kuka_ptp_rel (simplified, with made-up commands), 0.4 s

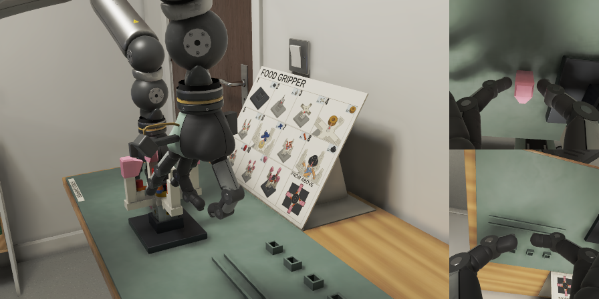R joints 129 58 -127 132 -75 12 53, 402 -290 183, 1 0 -100, -28 96 0, 14, tips 0 -17 129, 23 102 129, 0 15 131, -23 102 129. L joints 104 23 -127 112 -56 1 -93, 452 118 38, -1 0 -100, 3 -100 0, 32, tips 0 26 145, 23 -101 131, 0 -23 146, -23 -100 132. Torso joints 780. Base. Camera 172 -856 479, 40 86 -32, 90 -43 -4

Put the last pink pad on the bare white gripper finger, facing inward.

R: PTP_REL {A1 -0.02, A2 -0.05, A3 0.01, A4 -0.04, A5 0.01, A6 0.02, A7 0.00}
R: GRIP(14.5)
L: PTP_REL {A1 -0.30, A2 -0.04, A3 0.27, A4 -0.07, A5 -0.46, A6 -0.32, A7 0.01}
L: GRIP(25.5)
L: SET_thumb({thumb_x 0.0, thumb_y -4.7, thumb_z 0.1})
L: SET_middle({middle_x 0.0, middle_y 3.8, middle_z 0.0})
